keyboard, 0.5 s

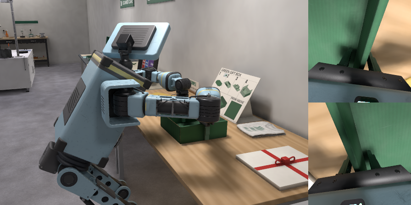R 249 579 1408, 1 100 -4, -30 4 95, 44. L 157 573 1667, -2 100 4, -33 -4 94, 44. Base. Camera 1404, 0 27 96, 100 1 0

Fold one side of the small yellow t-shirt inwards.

R> a4 r66 w1 i2 L> d1 r69 w3 k2 l1
